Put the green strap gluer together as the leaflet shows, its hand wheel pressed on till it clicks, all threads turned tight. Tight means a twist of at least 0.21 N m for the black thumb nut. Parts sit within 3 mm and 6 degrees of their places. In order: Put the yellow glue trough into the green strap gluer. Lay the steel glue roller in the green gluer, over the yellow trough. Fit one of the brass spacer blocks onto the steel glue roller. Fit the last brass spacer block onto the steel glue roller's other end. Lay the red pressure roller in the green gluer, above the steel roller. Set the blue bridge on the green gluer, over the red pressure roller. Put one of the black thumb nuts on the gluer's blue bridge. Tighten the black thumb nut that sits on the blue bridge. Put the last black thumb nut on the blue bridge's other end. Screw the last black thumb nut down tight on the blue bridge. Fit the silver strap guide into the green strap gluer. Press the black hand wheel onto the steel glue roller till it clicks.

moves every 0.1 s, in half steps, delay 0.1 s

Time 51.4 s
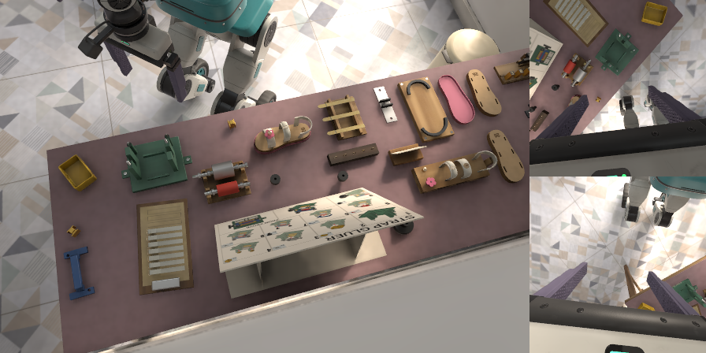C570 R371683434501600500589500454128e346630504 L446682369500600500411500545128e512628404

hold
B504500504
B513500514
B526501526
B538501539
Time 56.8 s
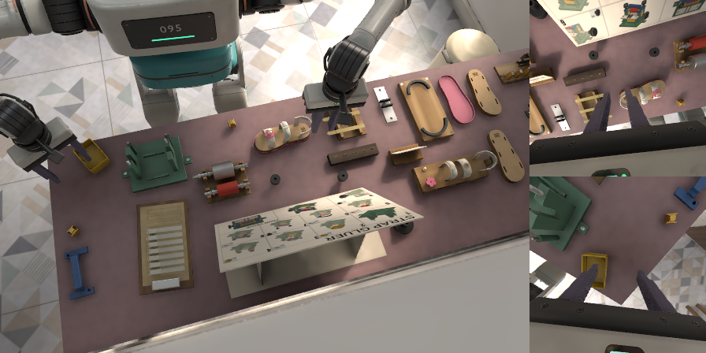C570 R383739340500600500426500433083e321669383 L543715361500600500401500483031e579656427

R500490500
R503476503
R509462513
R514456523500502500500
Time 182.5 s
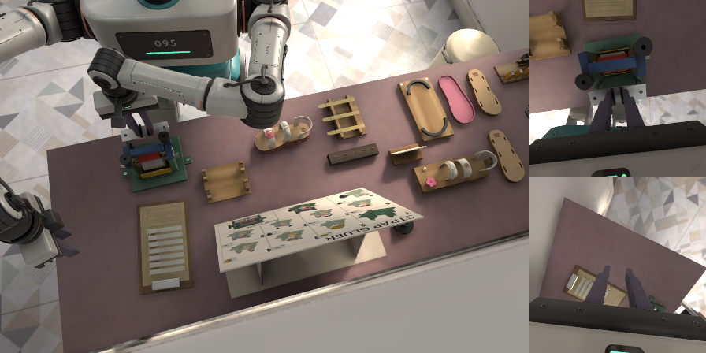C570 R401715287500600500448500586034e361648350 L430728363500600500403500474022e504663349

L503510484
L501514490
L501514496
L500514500
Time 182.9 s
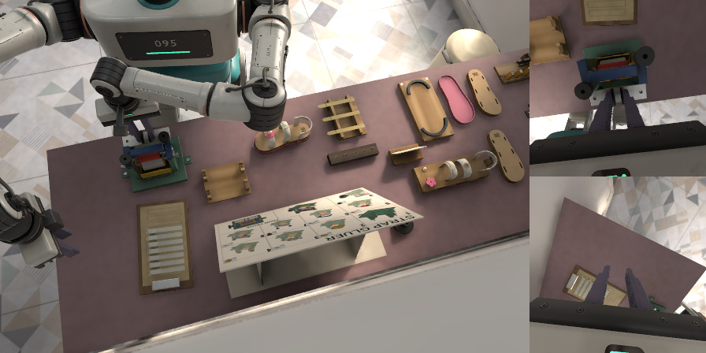C570 R401715287500600500448500586034e361648350 L431731360500600500403500474022e505665348

L500514500
L500514500
L500508500
hold
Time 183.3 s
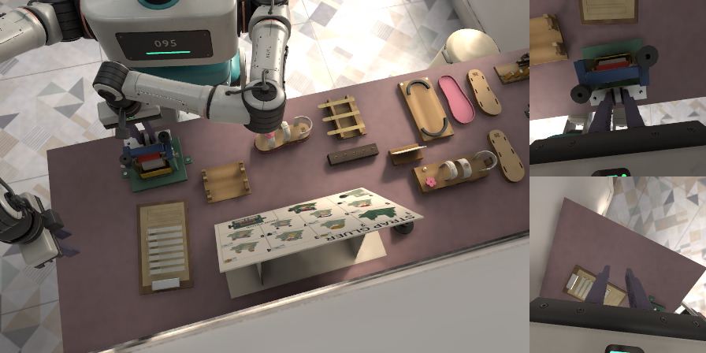C570 R401715287500600500448500586034e361648350 L431734360500600500403500474022e505667348

hold
L500500500500500500517
L500498500
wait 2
L500496500
L500494500
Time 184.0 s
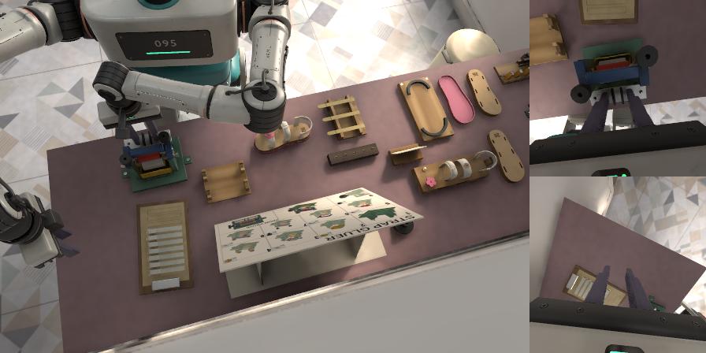C570 R401715287500600500448500586034e361648350 L431733360500600500403500474039e505667348

L500484500
L500468500
L500442500
L502420501500498500500
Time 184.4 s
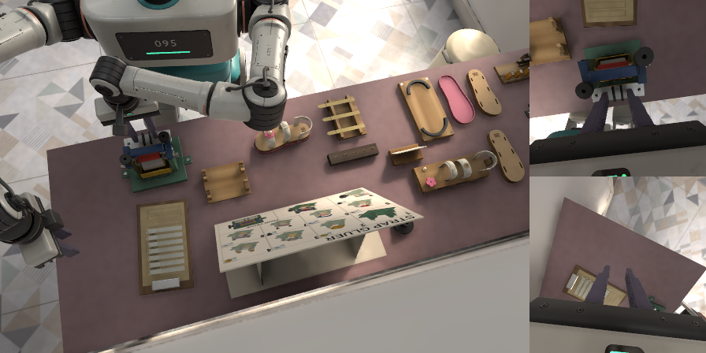C570 R401715287500600500448500586034e361648350 L431725360500600500403500474039e505663349

L509406497498494499500
L525404493498490499500
L555422483498478501500
L587444474497466503500
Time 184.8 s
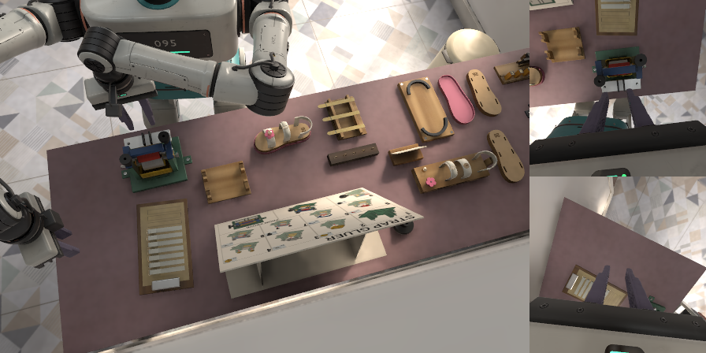C570 R401715287500600500448500586034e361648350 L435707359500600499405499468039e507655351

L610466468494458505500e615478526
L619480465494454505500e629474543
L624486464496452505500e629488551
L624486464496452507500
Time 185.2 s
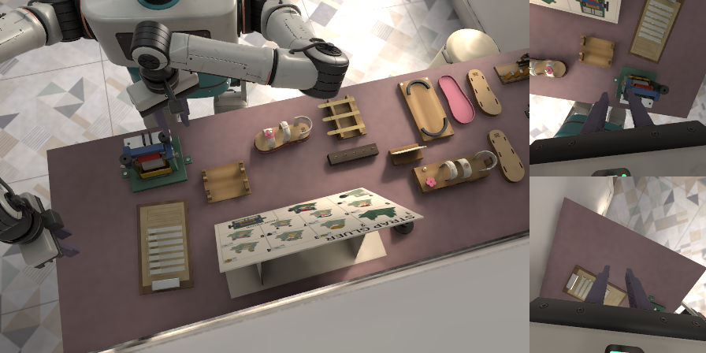C570 R401714287500600500448500586034e361648350 L463700350496600494424493436039e538650361

L624488464496450507500
L624488464496450505500
L624488462496452505500
L626486463496452507500e580526572
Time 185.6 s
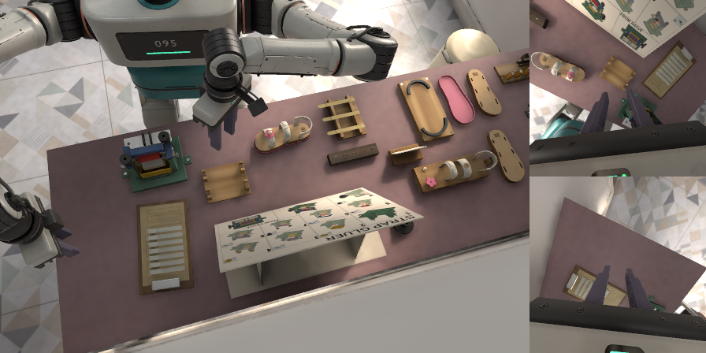C570 R401715287500600500448500586034e361648350 L487697344493599489449487415039e557654370

L626486465497452510500e570526573
L624486464497452510500e557528567
L624488462497452510500e545530559
L624488462499452510500e536526555
